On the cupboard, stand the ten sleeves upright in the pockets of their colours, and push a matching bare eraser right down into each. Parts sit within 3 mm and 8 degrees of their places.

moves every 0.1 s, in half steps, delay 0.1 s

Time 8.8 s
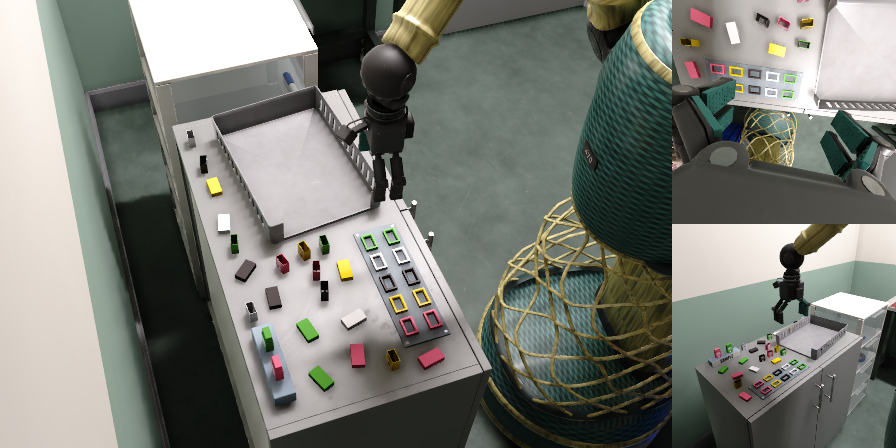C551 R524755487499600500482499598112e593629558

hold
B498500504
B493500515
B486500529
R505498496 B479499543
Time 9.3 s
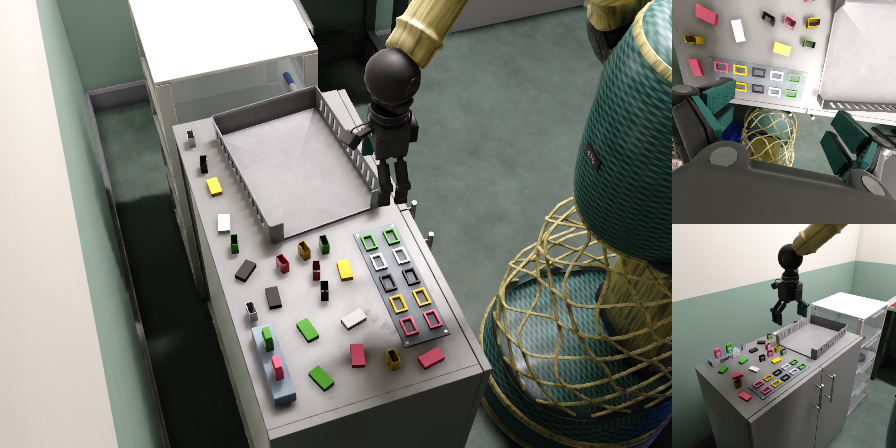C551 R526755483500600500479500598112e594629556

B473499555
B468498563
R501498498 B466498569
B465498571
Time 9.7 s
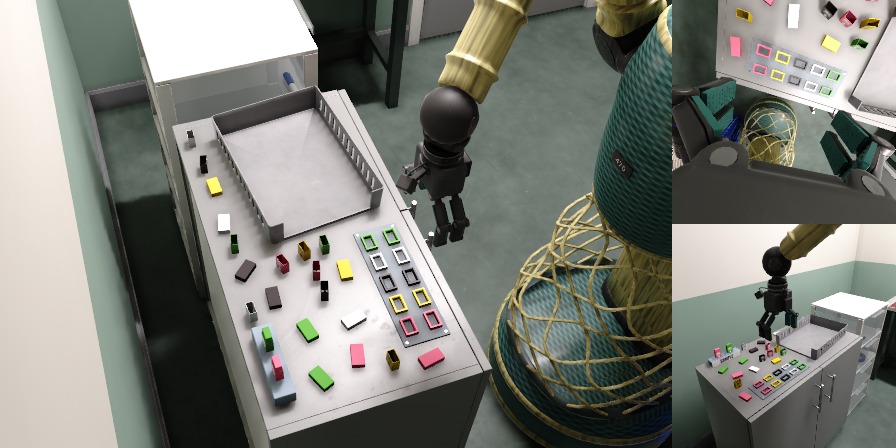C551 R549755461500600500463500593112e601629545

B464498571
R502500501 B466498567
B470498561
B474499551
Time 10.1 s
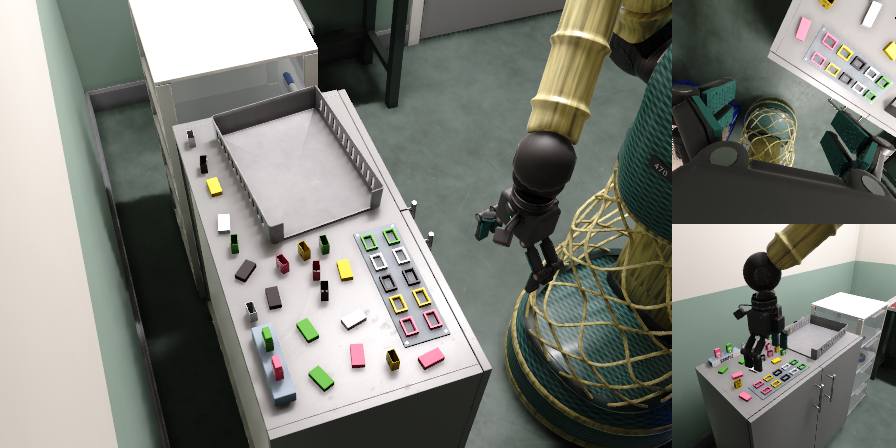C551 R580755439499600500444499583112e614629532

B480499538
R496498503 B487499525
R496500503 B494500511
R496502503
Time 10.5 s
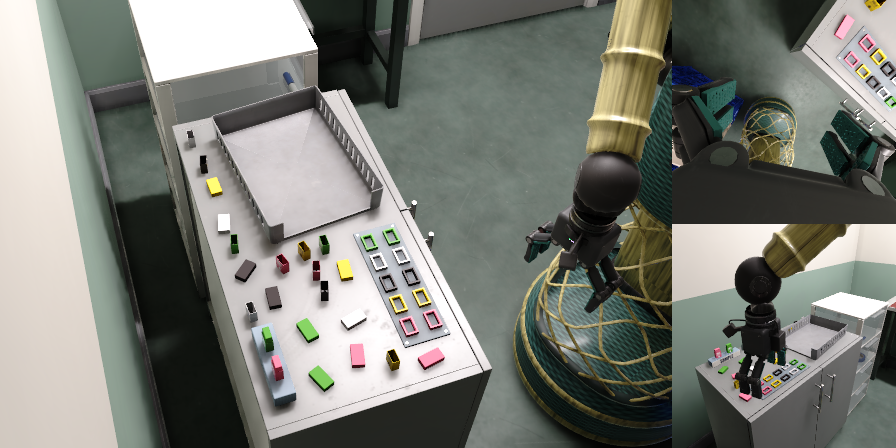C551 R597755431499600500436499577112e622629527

hold
hold
hold
hold
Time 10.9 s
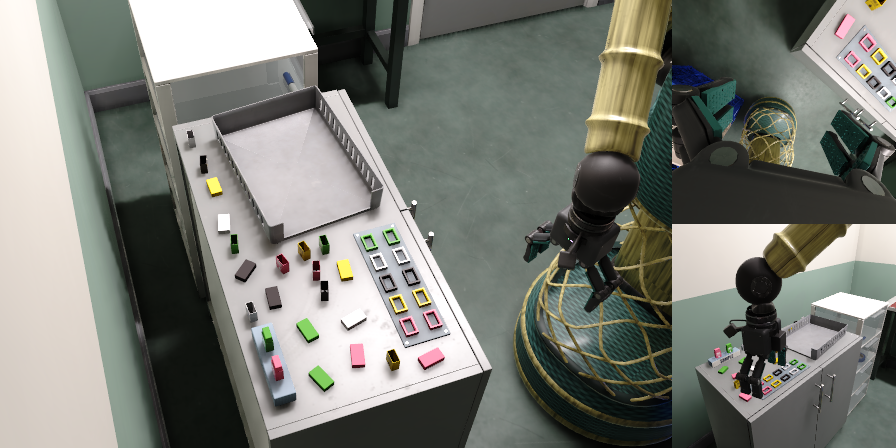C551 R596755432499600500436500577112e622629527

hold
hold
hold
R488512498500502500460
R468524496500504500460
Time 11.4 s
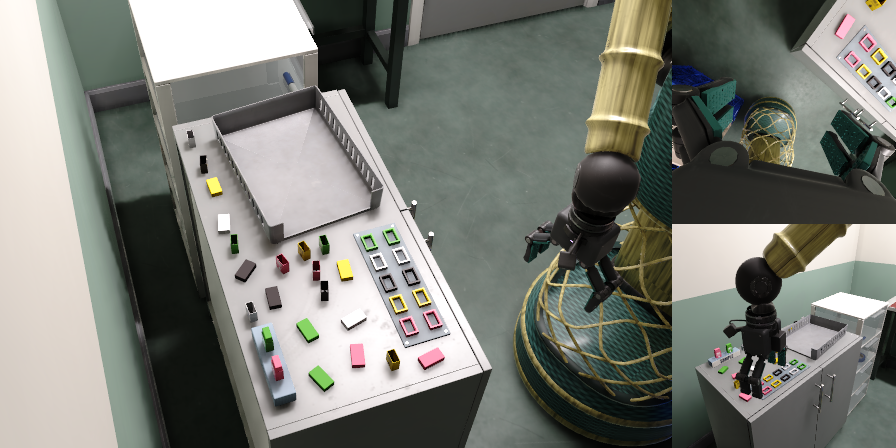C551 R596755432499600500436500577112e622629527

R442536494500508500460
R422544492500512500460
R409552492500514500464
R404556492499514502500
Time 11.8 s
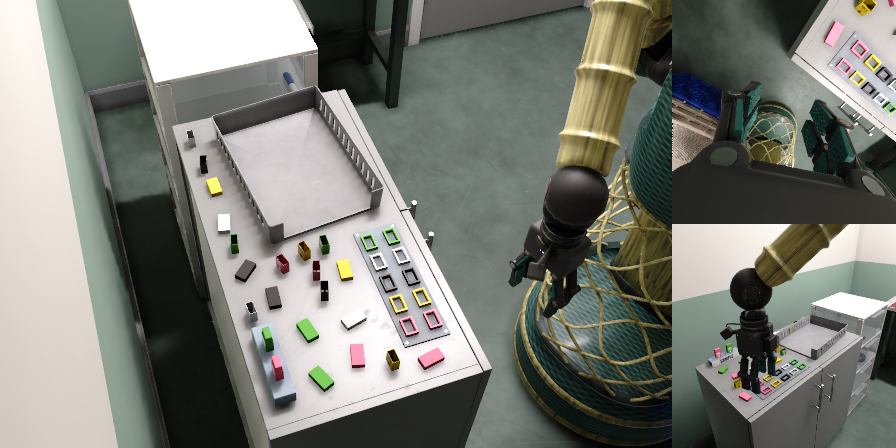C551 R585762430500600500440500580056e616634522

R403560491499514502500
R404560489499514502500
R404562489499514502500e442554469
R404562492501514503500e441556471
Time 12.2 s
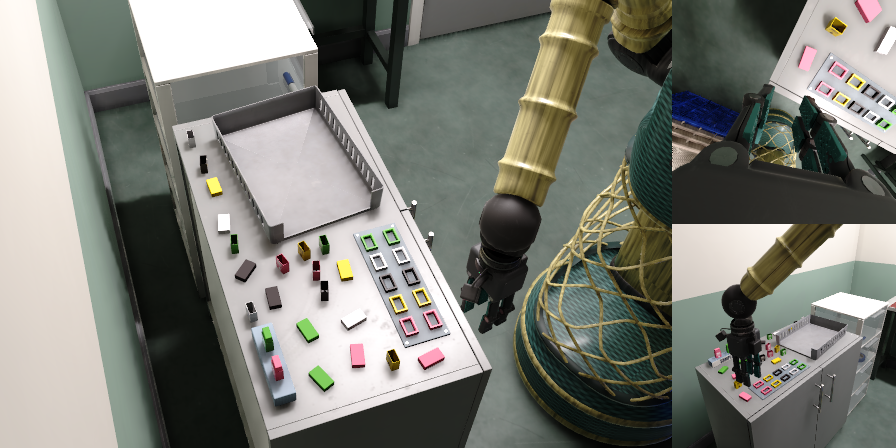C551 R564775428500600500449500586036e603644514

R404560492501514503500
R403556491499514502500
R407552491499514502500
R413546492499514502500
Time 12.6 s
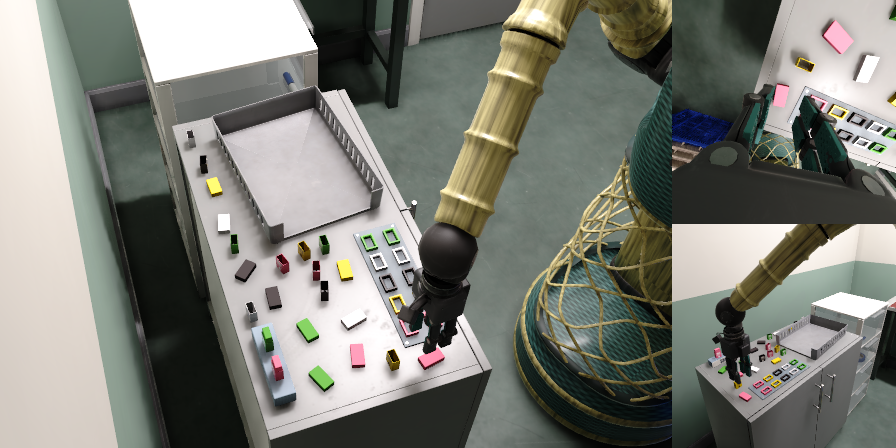C551 R543788425500600500459499591036e590658508

R436538493498510504500
R459528496498506504500
R483512498
R496502498
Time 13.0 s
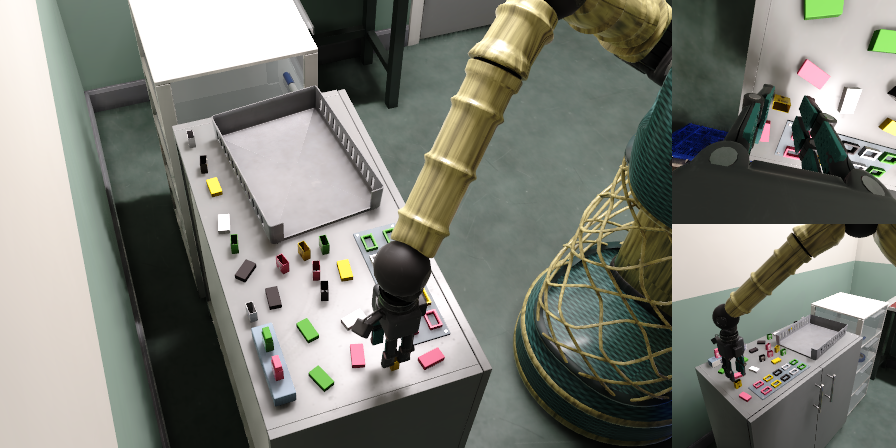C551 R528797424499600500466500594036e583668504

hold
hold
R501516498
R502530496500498500500
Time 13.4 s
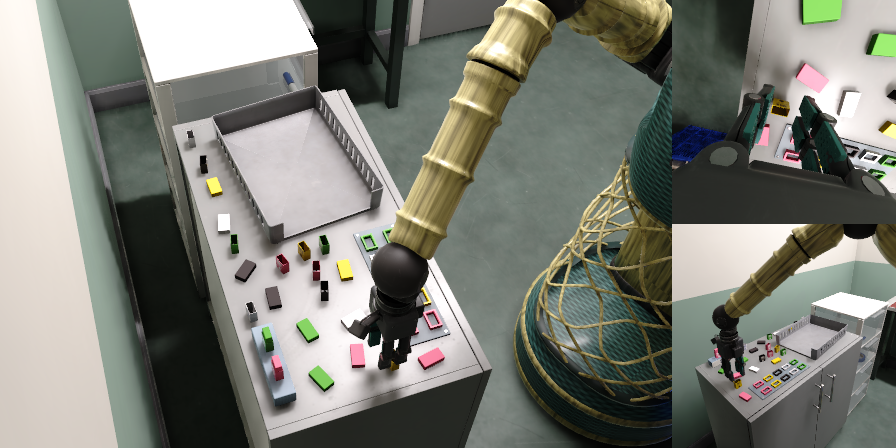C551 R527797423498600500466500594036e582668504

R502534496
R501526498
R500516500
R500508500
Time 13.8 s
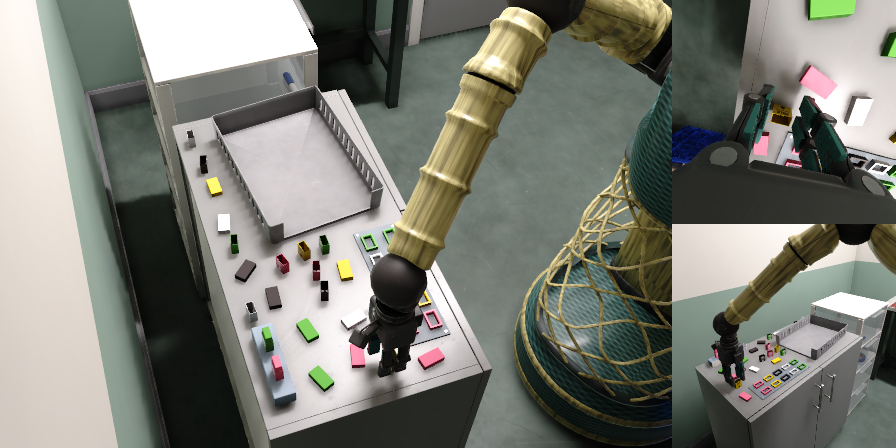C551 R528804423498600500465500594036e581672501

R500504500
hold
R502498501500500500488
hold
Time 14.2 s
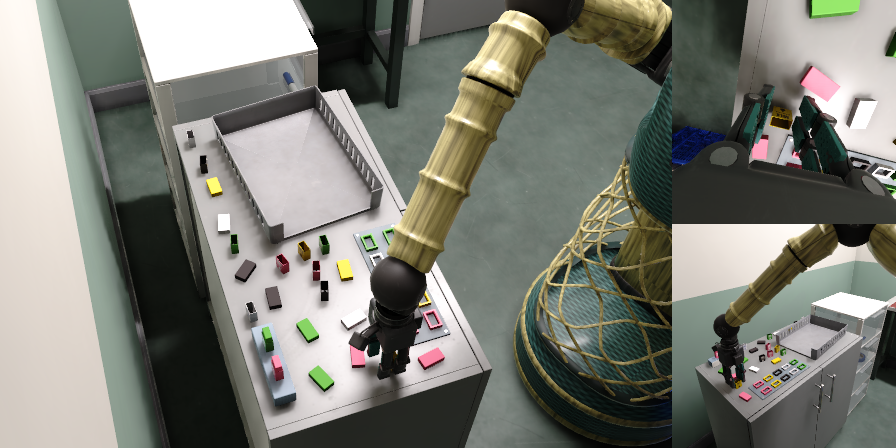C551 R528805423498600500465500594036e581673501

R500500500
hold
hold
hold
R505458532
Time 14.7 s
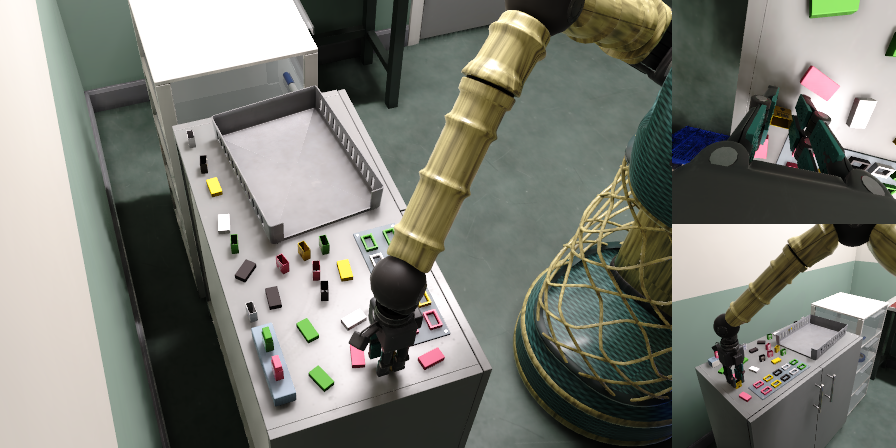C551 R528805423498600500465500594025e581672501

R511424569
R517438600500502500500e512426579
R518484614
R513520602501502498500
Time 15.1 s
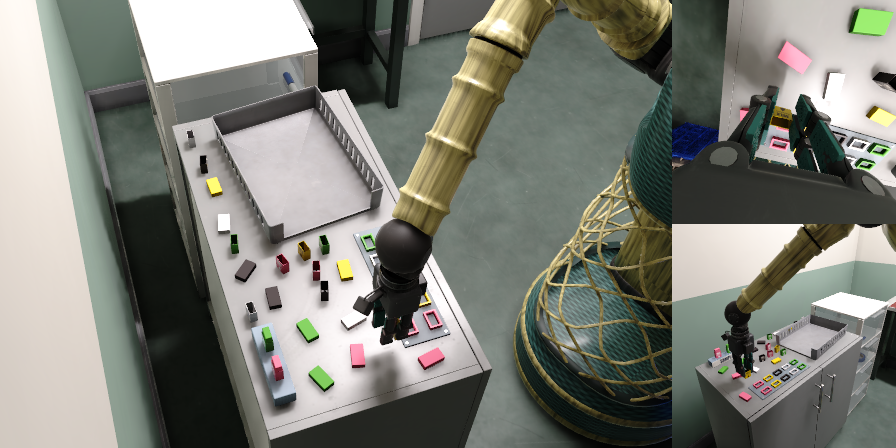C551 R530794436498600499466500594025e583660512

R511530581
R508518545
R504506514
hold
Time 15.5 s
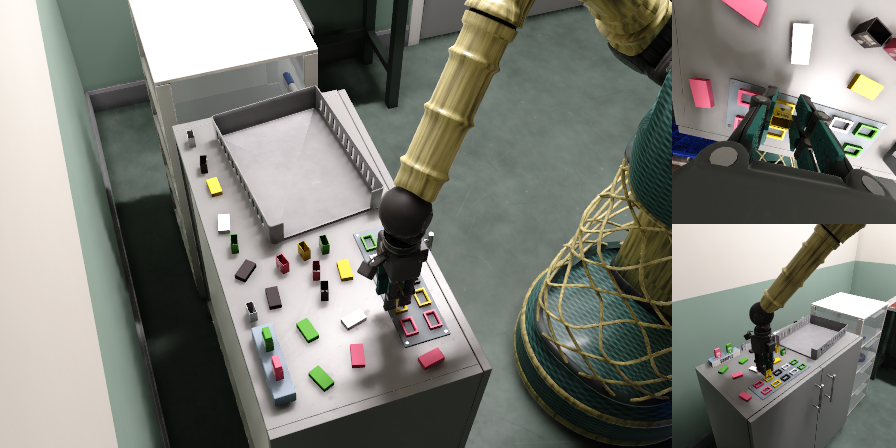C551 R531798453498600499466500594025e582655521

hold
R502508501
R502516501
R502516501502498501500
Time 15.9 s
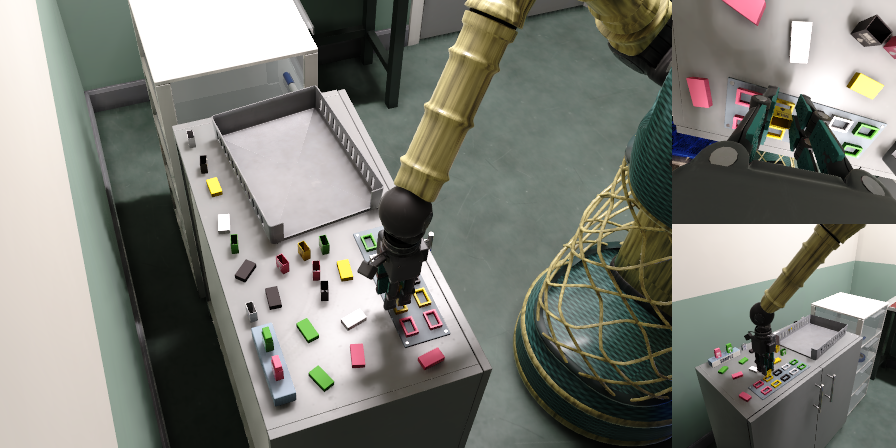C551 R532799454499600500466500594025e582656521

R502512501
R503512499
R501514498
hold
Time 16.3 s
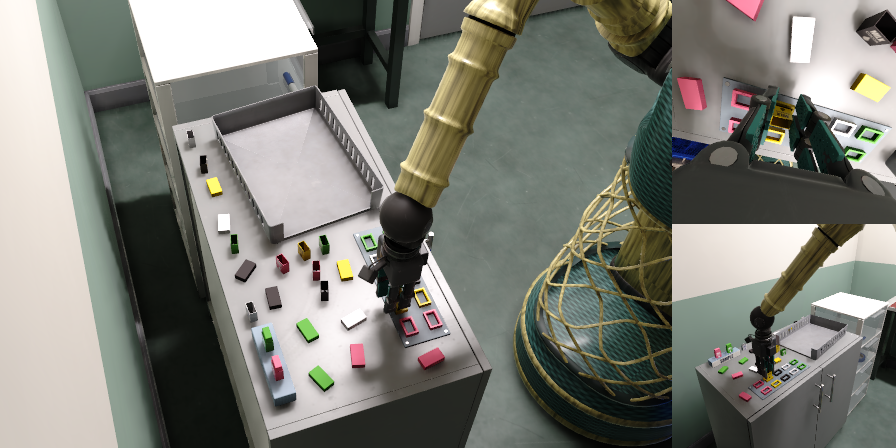C551 R532802454498600500466499594025e582657519

R500504500
hold
hold
R500498500500500500511
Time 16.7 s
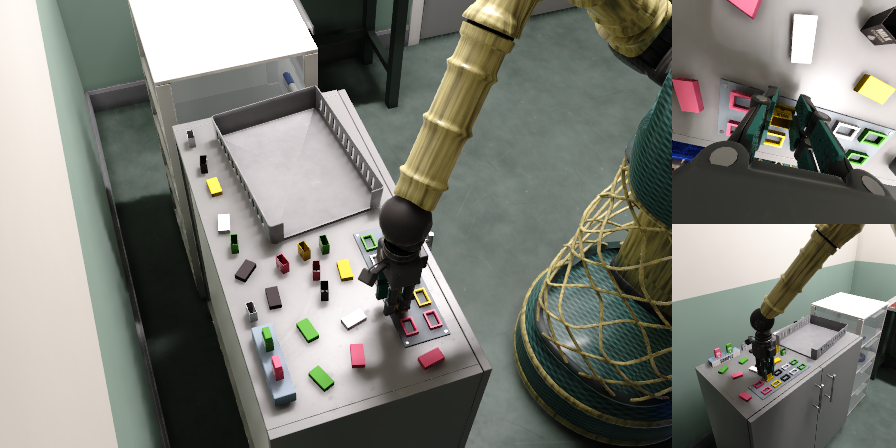C551 R532804454498600500466499594025e581658518

R501498498
hold
hold
R500500500
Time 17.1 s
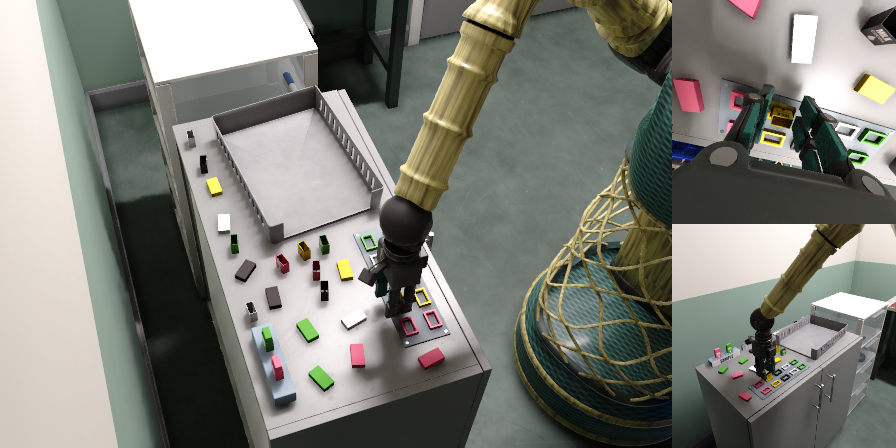C551 R532804453498600500466499594036e581658518

hold
hold
R500480500
R496460500
R476454498
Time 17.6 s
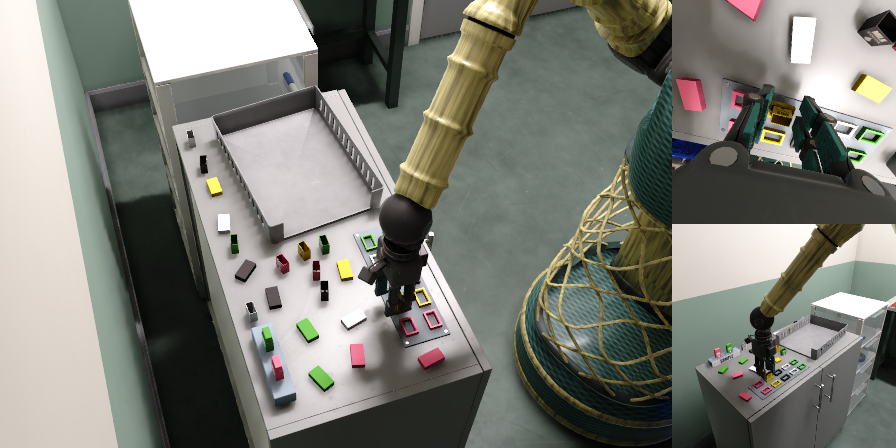C551 R531801453498600500466499594036e582657519

R447464497500498500500
R409476492500496500500
R385486490500496500500e441550516
R377494488500494500500
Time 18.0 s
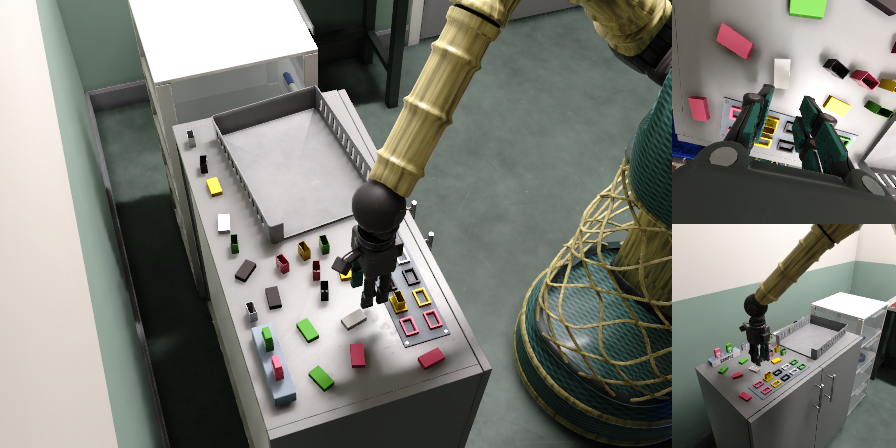C551 R517793452498600500464499593036e579658523

R374502489500494500500
R374508489499496502500
R376510490499496502500
R374512489499494502500
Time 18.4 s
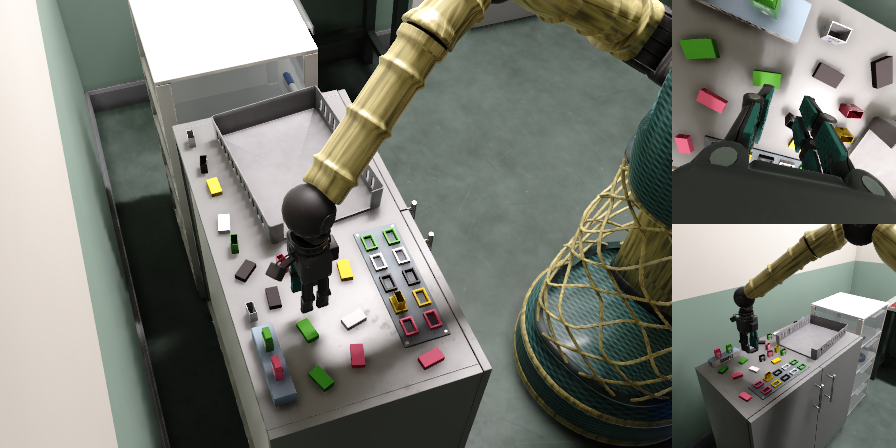C551 R489794449499600500460499592036e565674523

R379514489499494502500
R401514490499496502500
R431510493499498502500
R465502497
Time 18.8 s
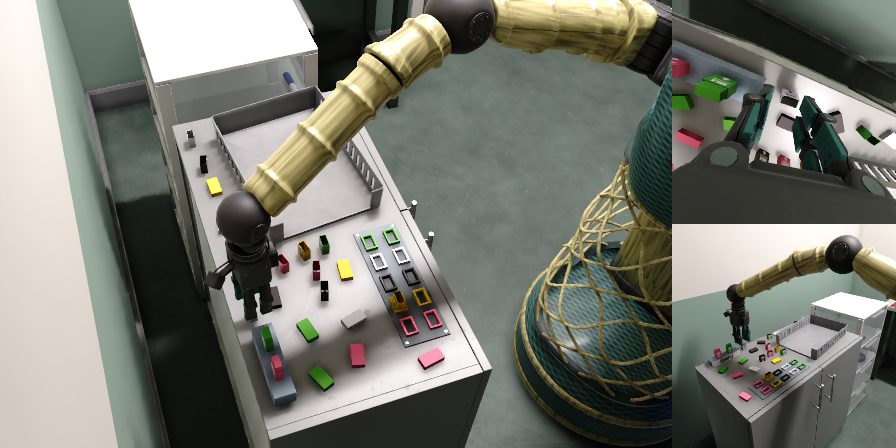C551 R466796447500600500457500590036e554695519

R490500497
hold
hold
hold
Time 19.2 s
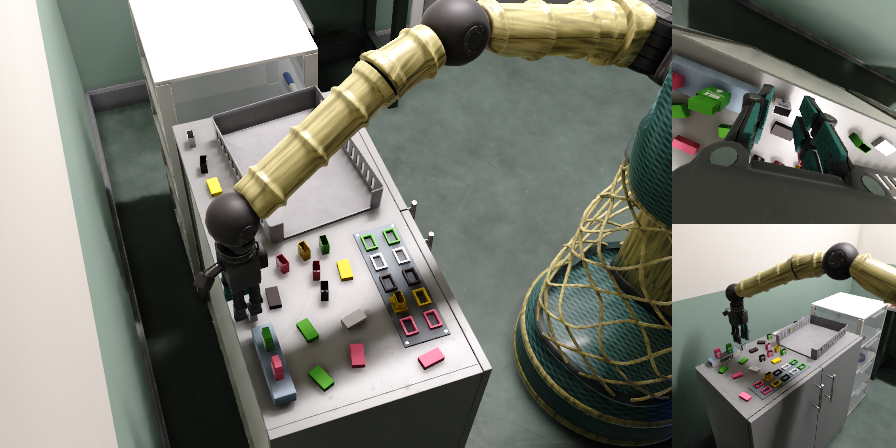C551 R463797447499600500457500590036e553701518

hold
hold
hold
R501498498
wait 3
R501514503500504500500
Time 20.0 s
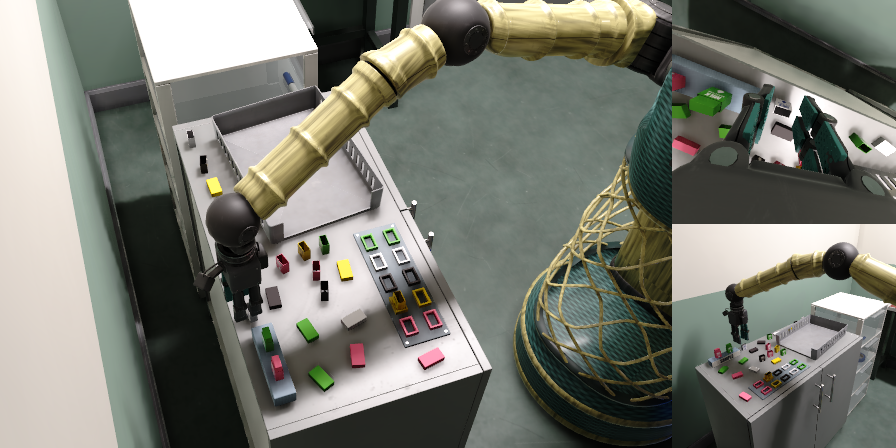C551 R463796447499600500457500590036e553701517

R500530504500508500500
R501536503
R500528500
R500516500
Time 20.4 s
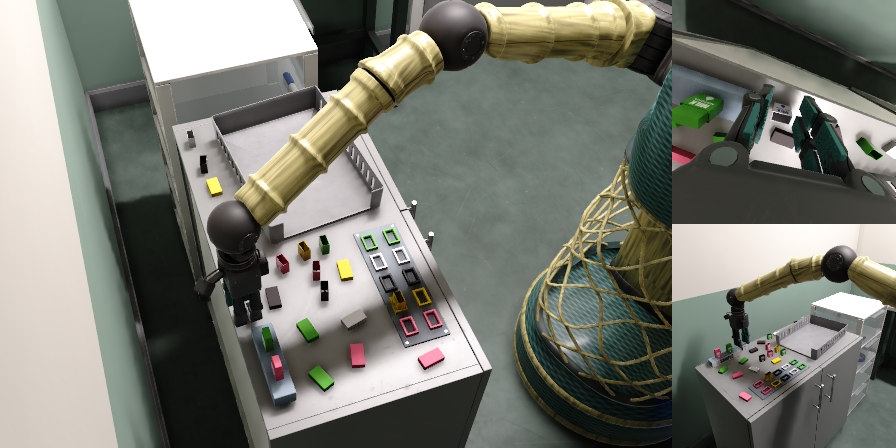C551 R463803447499600500460500592036e552703517

R500506500
R502502501
R502500501500500500487
hold
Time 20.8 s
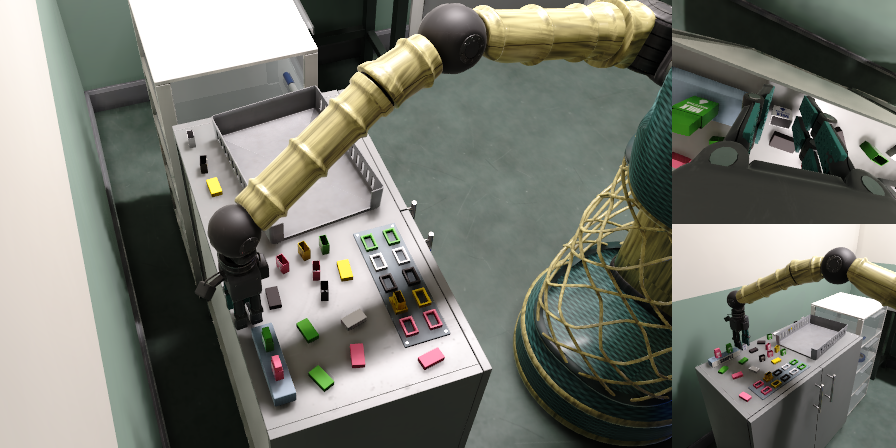C551 R463804447499600500460500592036e552704517

hold
hold
hold
hold
R515476506
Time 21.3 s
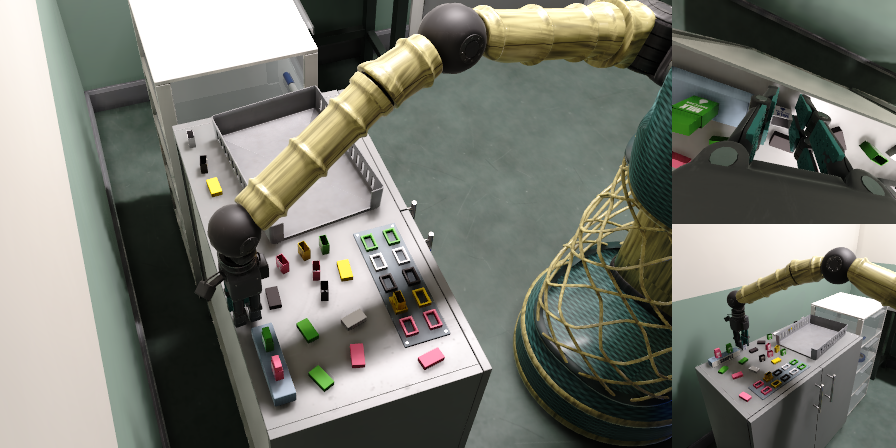C551 R463804447499600500460500592025e552704517

R534456516
R562446529500502500500e524404545
R586454539500504500500e531390553
R596464545e542388550
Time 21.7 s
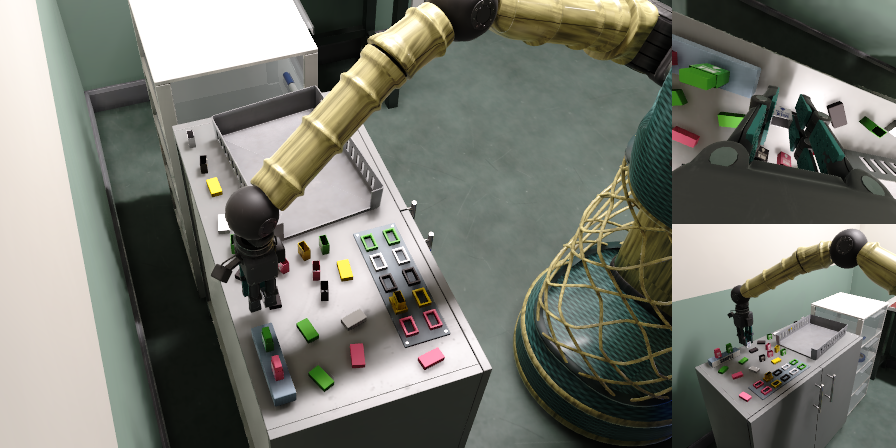C551 R472796452498600500461500592025e555691522

R602474548501504498500
R603486549
R603496549501504498500
R603506549
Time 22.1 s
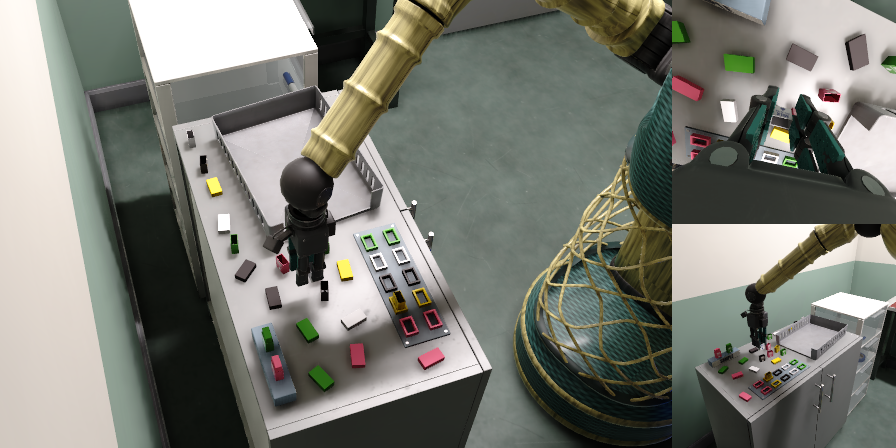C551 R494792463498600499463500593025e564669532

R603514549501504498500
R600520547e535454523
R590522544501502498500
R566522533501502498500
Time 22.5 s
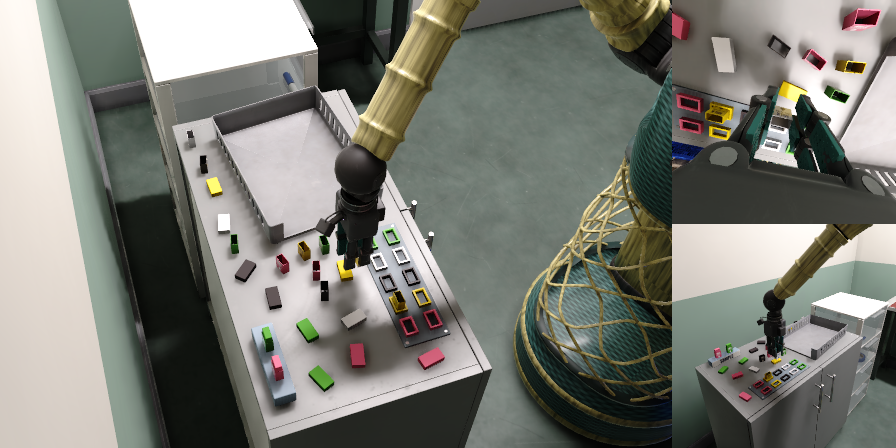C551 R515795474498600499466500594025e574655538

R543518521501502498500
R520512509
hold
R500500500
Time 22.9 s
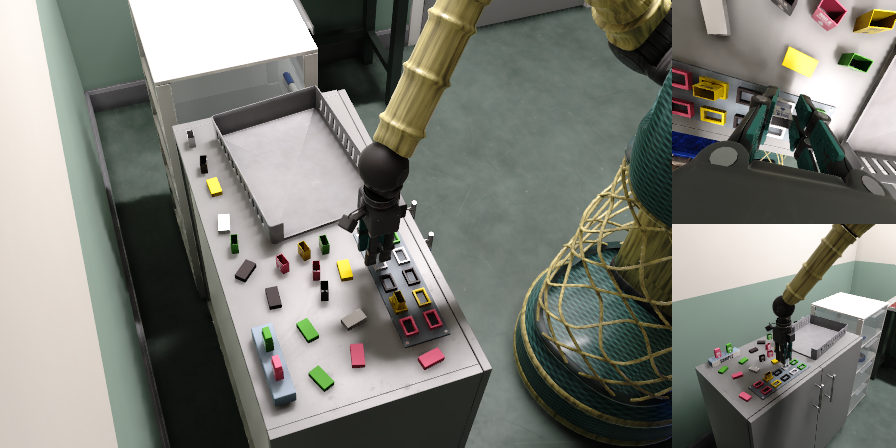C551 R523798478498600500467500594025e577652538

hold
R501500498
R501506498
R500514500
R500514500
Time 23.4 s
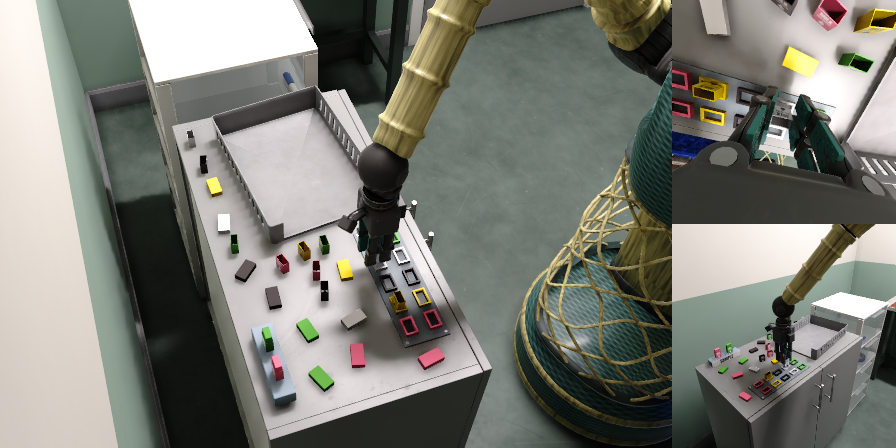C551 R523799478499600500467500594025e577652538

R500512500
R500512500
R500512500
R500508500
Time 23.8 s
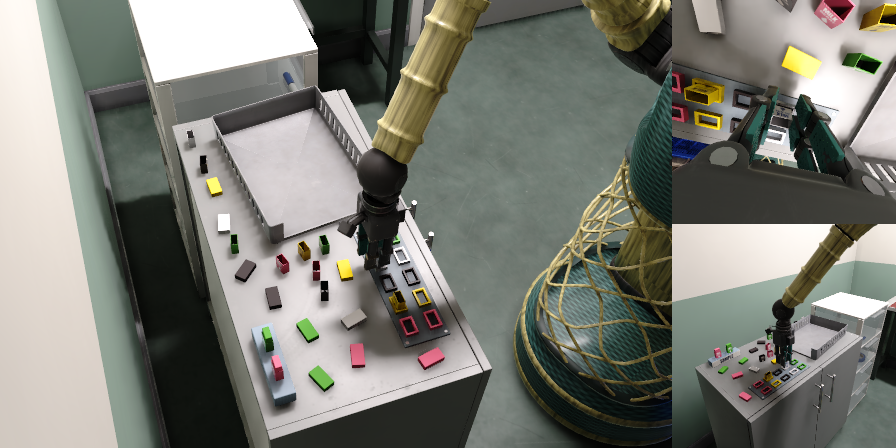C551 R523802478499600500467500594025e576654537

hold
hold
R501500498500500500511
hold
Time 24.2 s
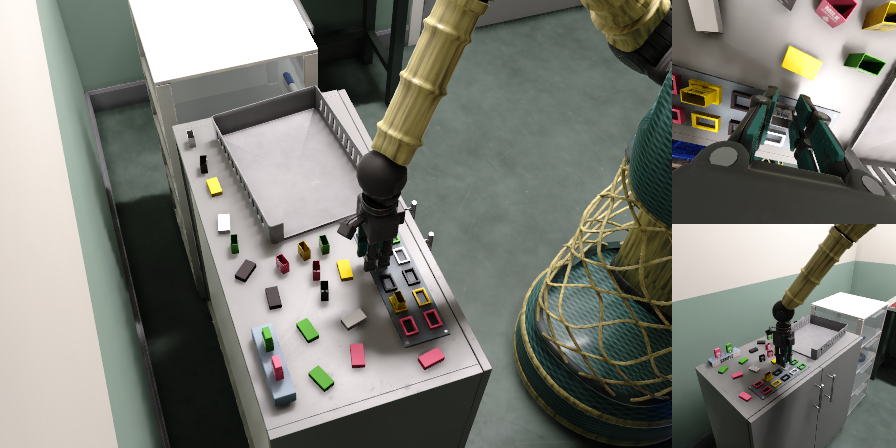C551 R523803478499600500467500594025e575654536

hold
hold
hold
hold
R492472502500498500500
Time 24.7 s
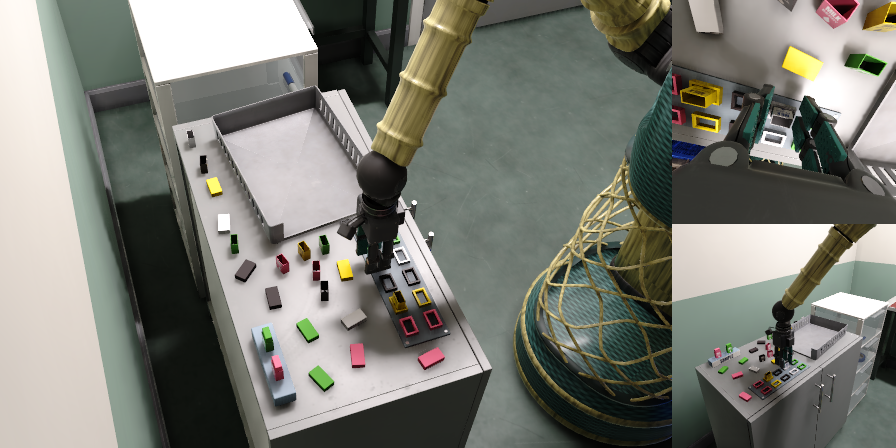C551 R523803478499600500467500594036e575655536

R479448505500496500500
R441452509500488500500
R402476513500482500500
R380500517500480500500
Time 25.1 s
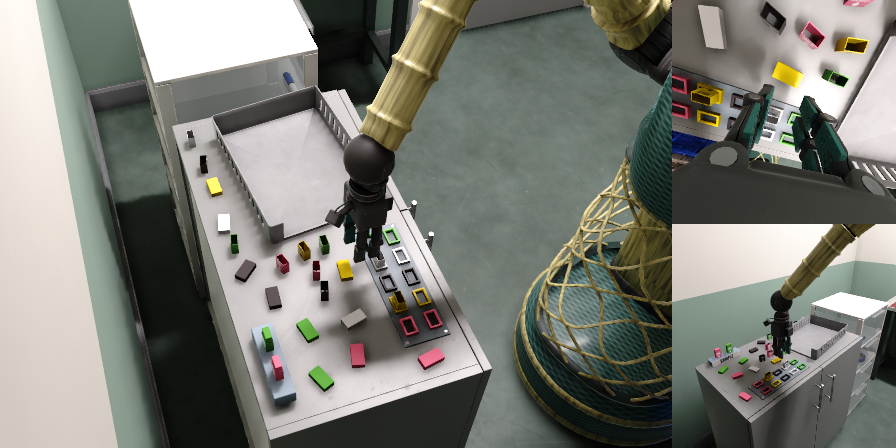C551 R514794479498600500461500592036e575653541

R379508519500478500500e435564536
R398508516500480500500e444560529
R421510512499486502500e457548516
R458508507e479526505
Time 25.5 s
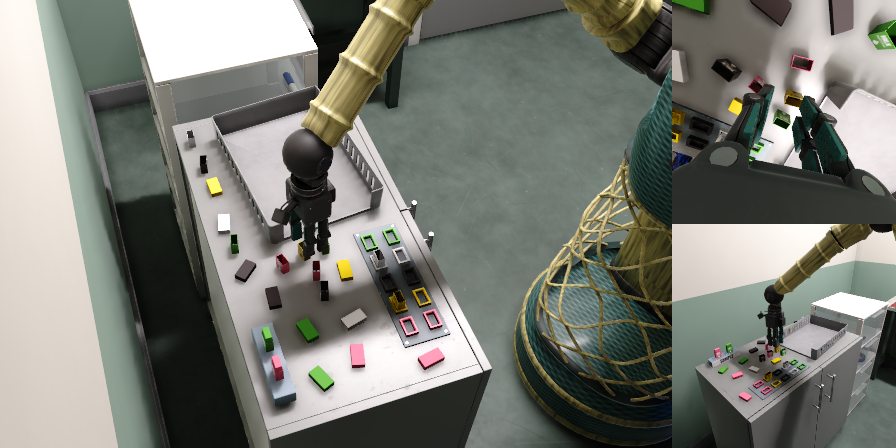C551 R490796483500600500448500585036e561666548

R488502501501498503500e496508500
Re501498498
R504498497
hold
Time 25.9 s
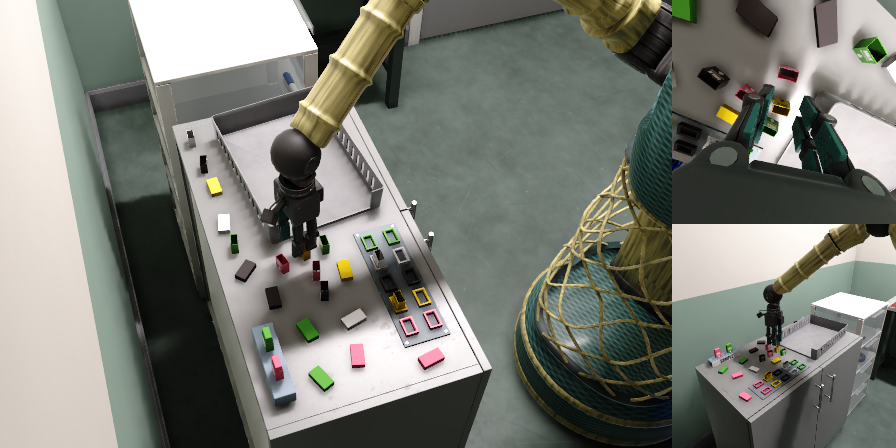C551 R486796483499600500446499584036e559669549

hold
hold
R503500499
hold
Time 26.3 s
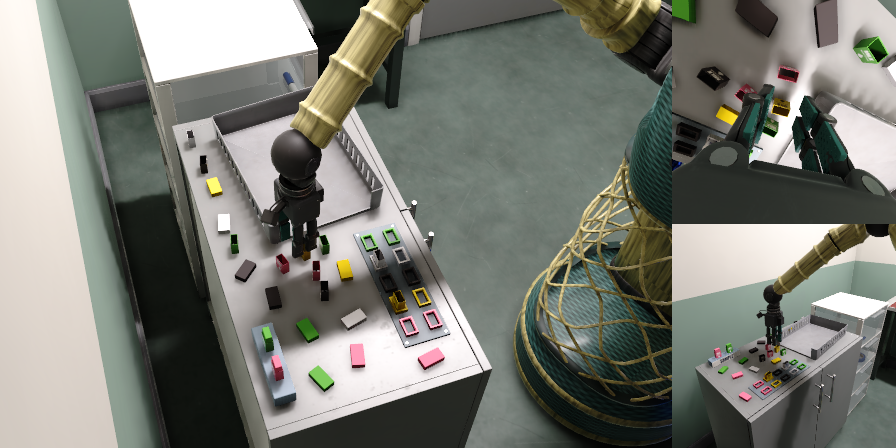C551 R486797483498600500446499584036e559669549

R500500500
hold
hold
R500514500500502500500
R500530500498504499500
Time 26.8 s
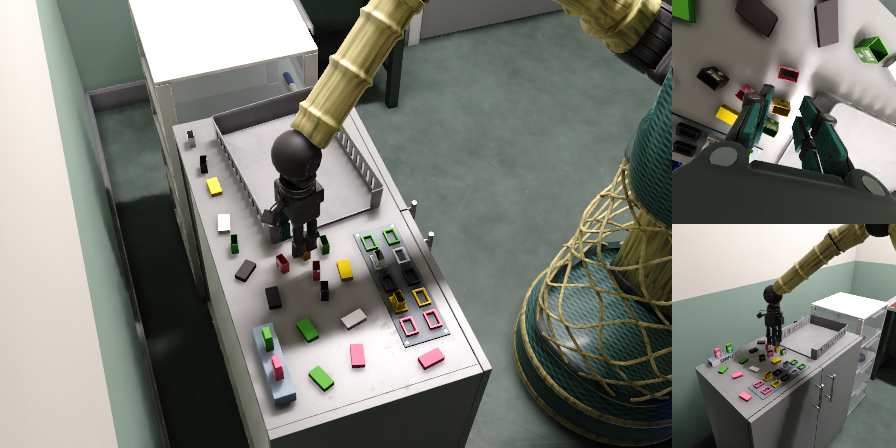C551 R486797483498600500446499584036e559669549

R500534500
R500528500500502500500
R503518499
R501508498
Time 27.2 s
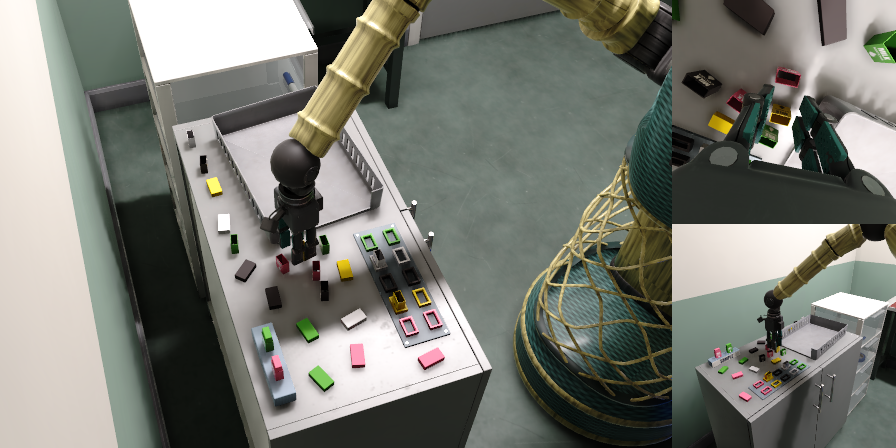C551 R486804483499600499448500585036e557672547

hold
hold
R502498501500500500487
hold
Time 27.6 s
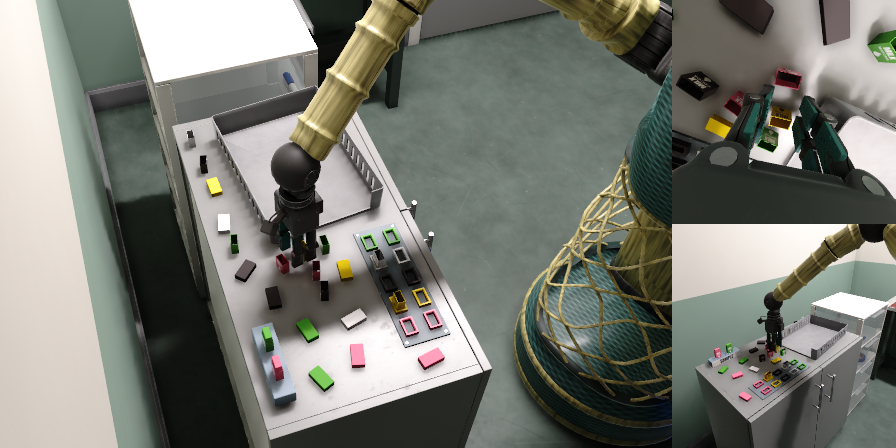C551 R486805483499600499448500586036e556673547

hold
R501500498
hold
hold
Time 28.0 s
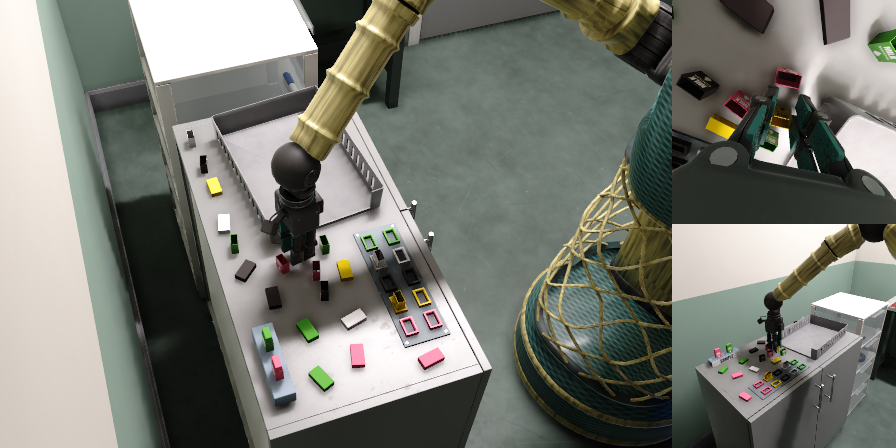C551 R486805483499600499448500586025e556673547

hold
R505476498
R512452495
R536438483500504500500
R561442471500508500500
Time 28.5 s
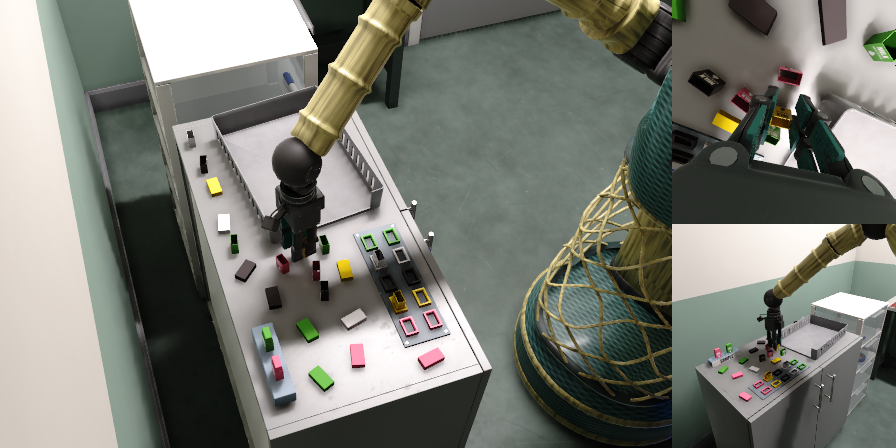C551 R487800483499600499448500586025e558670548

R583454460500508500500
R597468454500510500500
R602482453501510498500e553456465
R603494451501510498500e550464461
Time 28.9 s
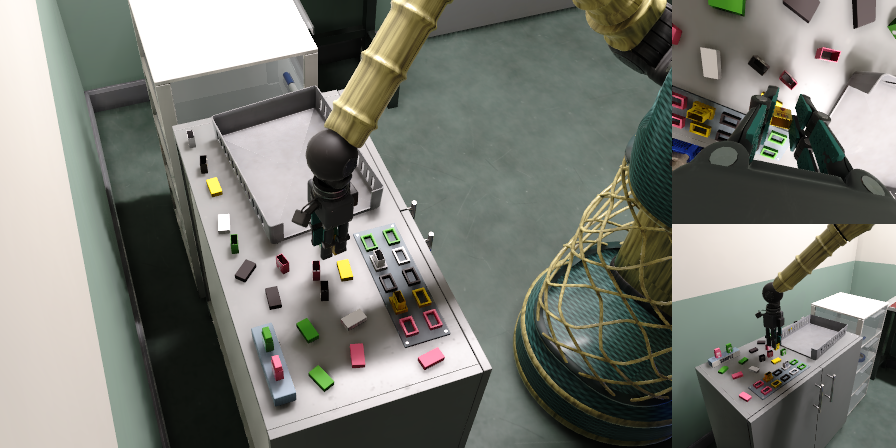C551 R504790475498600499454500589025e570657543

R602508450500512500500e548472453
R602516450500512500500
R600524454501510498500
R591530458501508498500
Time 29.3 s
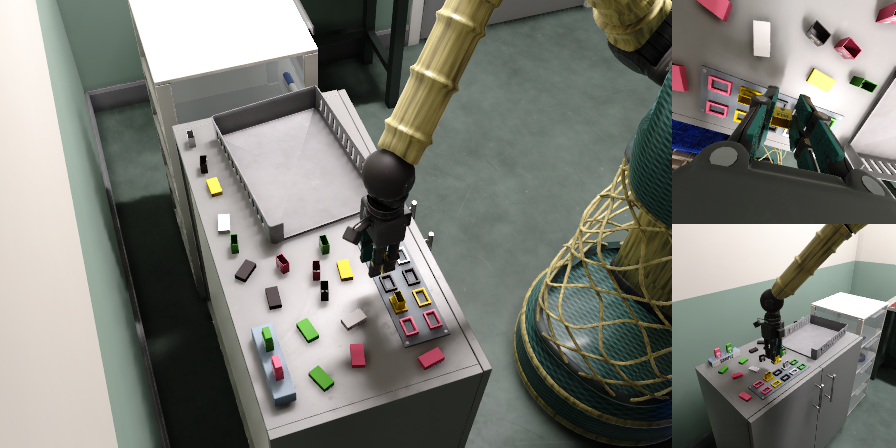C551 R527791465498600499462500592025e581650533

R567534468500506500500
R543532480498506499500
R521520491
hold
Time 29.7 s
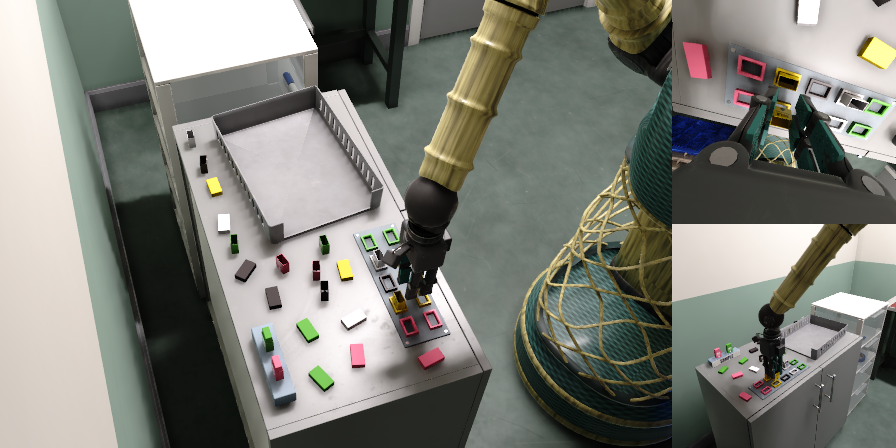C551 R542798458498600500467499594025e588650522

hold
hold
hold
hold
hold
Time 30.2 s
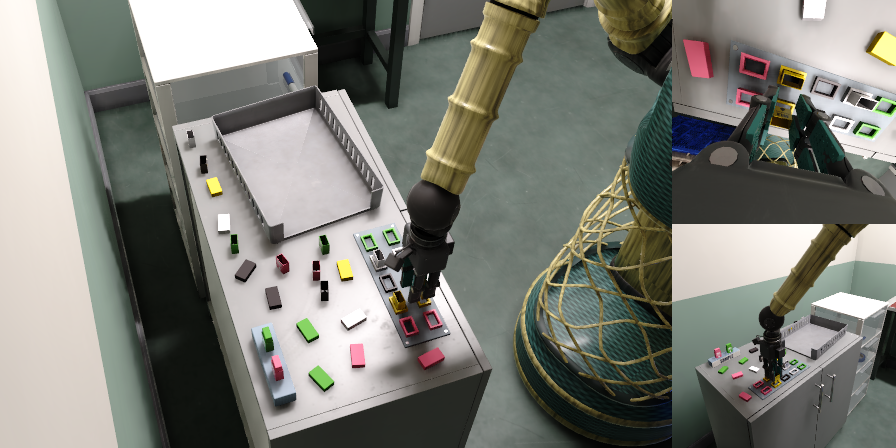C551 R543799457498600499467500594025e588650522

R499498502
hold
hold
hold
R501506498502498501500
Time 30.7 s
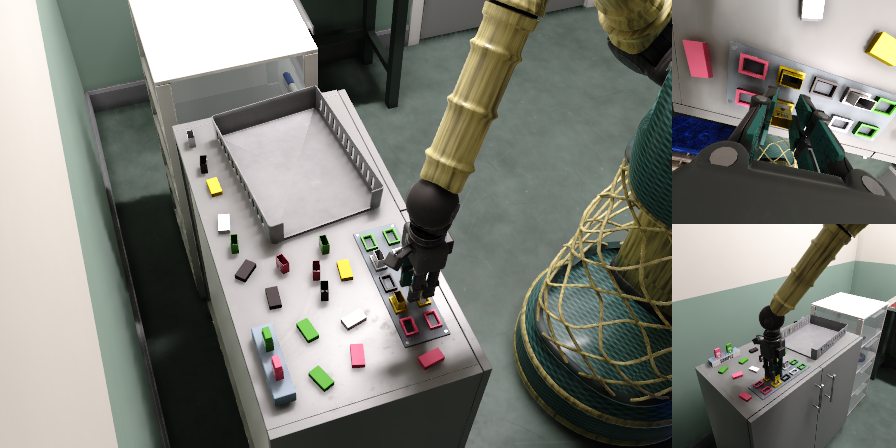C551 R543799458499600499467500594025e588650522

R501514498
R501516498
R500512500499500502500
R500512500
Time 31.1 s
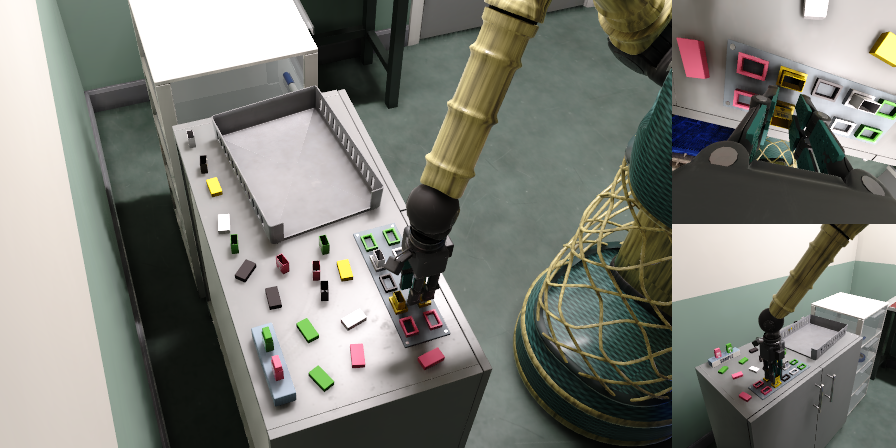C551 R543801457498600500466499594025e588651520

R502512501
hold
hold
R500498500
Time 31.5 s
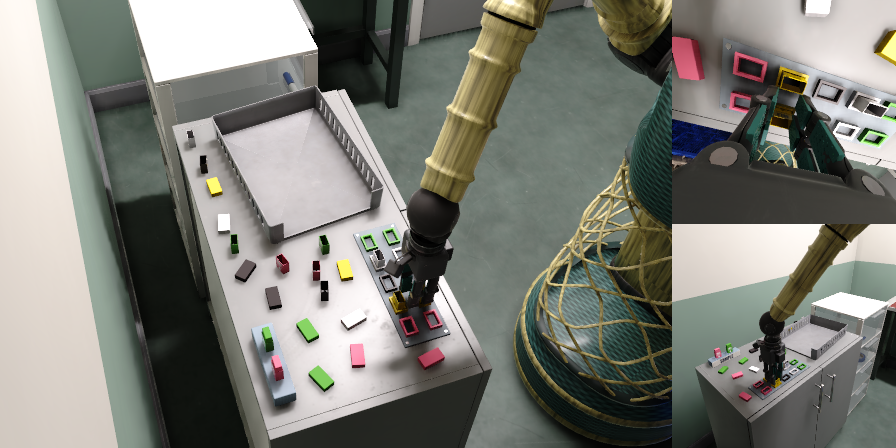C551 R543804458498600500466499594025e587652519

hold
R500502500500500500511
hold
hold
